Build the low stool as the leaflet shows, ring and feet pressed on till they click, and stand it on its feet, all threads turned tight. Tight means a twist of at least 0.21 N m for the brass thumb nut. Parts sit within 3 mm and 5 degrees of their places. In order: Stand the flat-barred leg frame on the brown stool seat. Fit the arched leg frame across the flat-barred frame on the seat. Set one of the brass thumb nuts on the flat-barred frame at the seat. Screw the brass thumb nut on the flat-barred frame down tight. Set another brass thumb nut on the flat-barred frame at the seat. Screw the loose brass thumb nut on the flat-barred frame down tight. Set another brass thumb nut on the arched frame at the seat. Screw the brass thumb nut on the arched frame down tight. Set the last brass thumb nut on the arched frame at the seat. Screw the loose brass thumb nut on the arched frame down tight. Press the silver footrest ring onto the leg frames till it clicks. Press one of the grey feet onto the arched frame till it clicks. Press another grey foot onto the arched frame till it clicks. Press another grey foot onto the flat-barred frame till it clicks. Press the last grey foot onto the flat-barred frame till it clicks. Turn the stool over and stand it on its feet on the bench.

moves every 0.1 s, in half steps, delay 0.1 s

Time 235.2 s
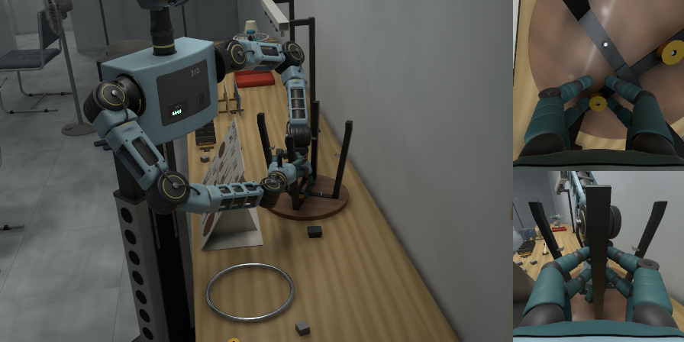C528 R518707658534500594594500466015t519485631i519516630m481516630r481484630e435683570 L523750681495600508585500552014t519515630i519485630m481480631r481519631e518649737

L518498503500646500500i500511495
L520498500500654500500i500505498
L519498494500654500500t500502501i500497502m500512496r500488496
L518498489501656498500t500507503i500489504m500503499r500497499
L515498486501656498500t500507503
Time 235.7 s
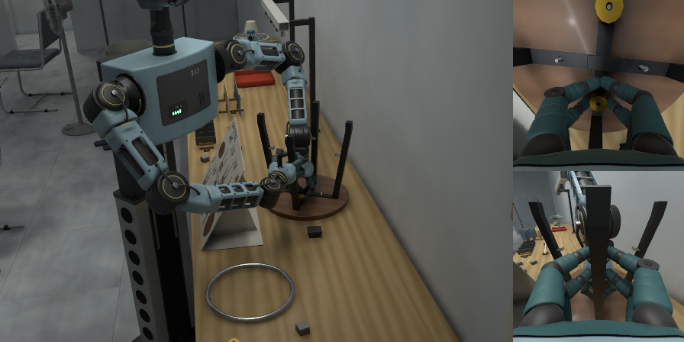C528 R518707658534500594594500466015t519485631i519516630m481516630r481484630e435683570 L527750682503600508593500464000t519509627i519495626m481482631r481518631e518649737

L512498481498658499500t500507502i500490503m500502499r500498499
L506498485500622500500t500505501i500493502m500501500r500499500
L499498494500534500500t500505501i500494502m500500501r500501500
L494498508501442498500t500503501m500501500
L488498516500380500500m500501500
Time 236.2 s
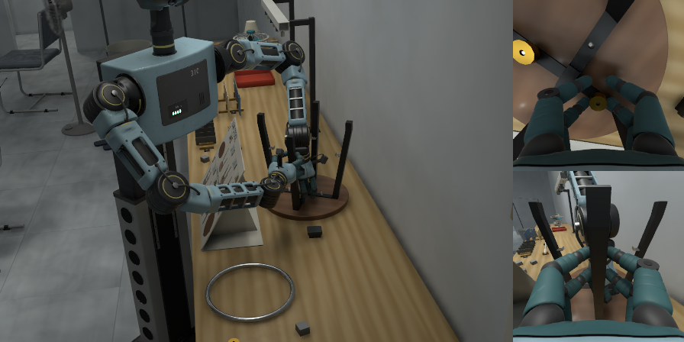C528 R518707658534500594594500466015t519485631i519516630m481516630r481484630e435683570 L529750679508600503531500405019t519518631i519483630m481479631r481520631e519648737

L484498515500354500500e502500497
L480498513500348500500r500499500
L478498509501348498500
L478500506501354498500m500502499
L477500500501364498500t500499499i500501499m500503499r500498499
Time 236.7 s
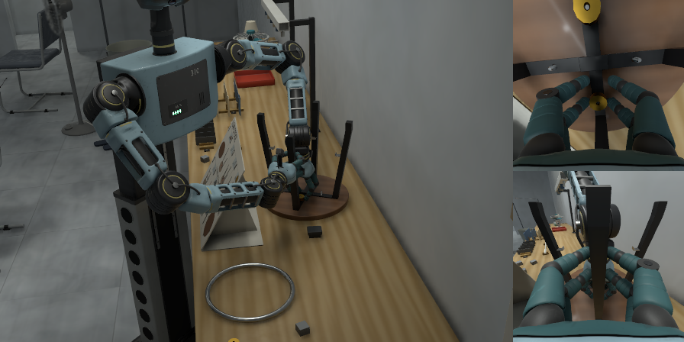C528 R518707658534500594594500466015t519485631i519516630m481516630r481484630e435683570 L526750682503600508594500466023t519520631i519480631m481479632r481520631e519648737

L480498497500374500500t500495499i500507498m500508498r500492498
L484498495500396500500t500490497i500514495m500516495r500485495
L488498496500432500500t500487496i500519493m500521492r500479492
Lt500491496
Li500509496
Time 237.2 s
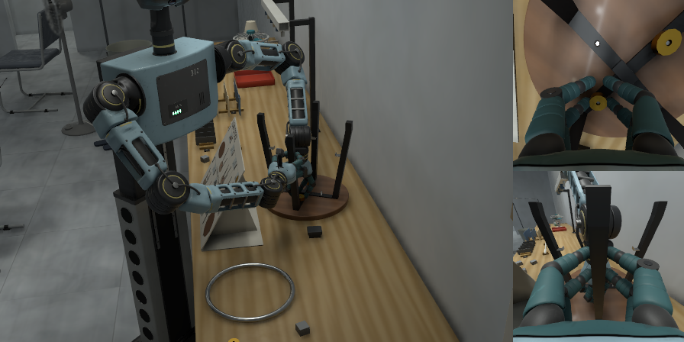C528 R518707658534500594594500466015t519485631i519516630m481516630r481484630e435683570 L523750682496600508589500545003t519511629i519492627m481481631r481518631e518649737

L497498500500496500500t500499499i500502499m500517493r500483493
Lt500506502i500492503m500507497r500493497
Lt500507503i500490504m500504499r500496499
L497498500500504500500t500505502i500493503m500507498r500494498
L502500501500540500500t500497499i500504499m500515495r500486495
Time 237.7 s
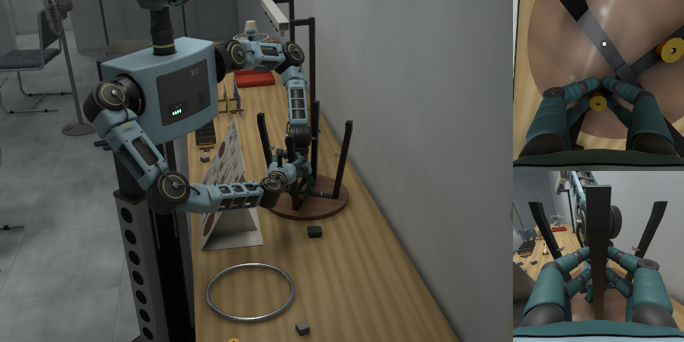C528 R518707658534500594594500466015t519485631i519516630m481516630r481484630e435683570 L523750681496600508587500550005t519513629i519491628m481481631r481519631e518649737

L509500504500586500500t500491497i500512495m500520492r500480492
L515500504500626500500t500492497m500520492
L519500502500646500500t500496498i500507496
L520498497500654500500t500499499i500502498m500517493r500483493
L519498492500656500500t500506502i500493503m500507498r500493498
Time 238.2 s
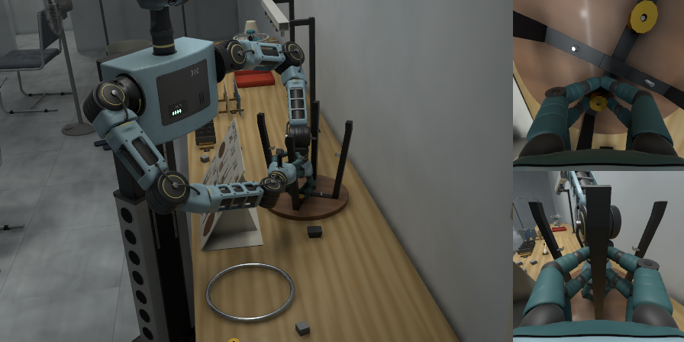C528 R518707658534500594594500466015t519485631i519516630m481516630r481484630e435683570 L525750682500600509600500496000t519509628i519496626m481482631r481519631e518649737

L517498488501654498500t500507503i500490504m500504499r500496499
L514498485501648498500
L509498484501632498500t500504501i500493502m500504499r500496499
L505500486500612500500t500503501i500494502m500502500r500498500
L499500494500542500500t500504501i500494502m500500499r500501500
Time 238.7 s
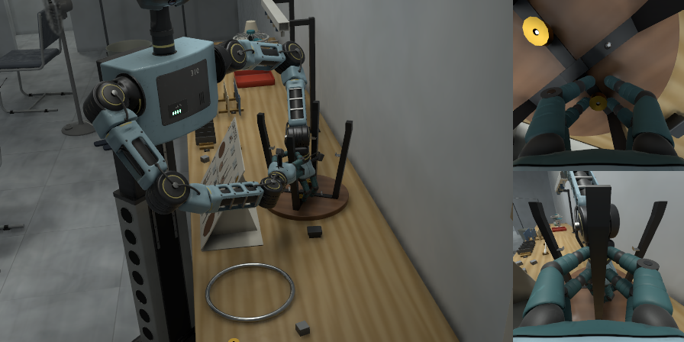C528 R518707658534500594594500466015t519485631i519516630m481516630r481484630e435683570 L529750680508600506555500417011t519515630i519488629m481481631r481519631e519649737

L495500506498460499500i500495501m500500499
L490498513500392500500
L485498516500358500500i500498500m500501500r500499500e502500497
L482498514500348500500
L479498512501346498500
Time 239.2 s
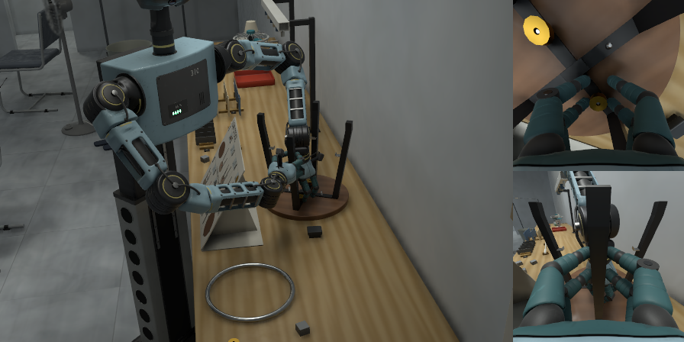C528 R518707658534500594594500466015t519485631i519516630m481516630r481484630e435683570 L528750681507600506565500424022t519519631i519481631m481479631r481521631e518649737

L477500508501346498500
L475500504500344500500t500496500i500503500m500501500r500495500
L474498498500342500500t500497499i500504499m500504499r500495499
L476498495502348501500t500494498i500510497m500511497r500489496
L486498495502420501500t500491496i500515494m500518494r500482493
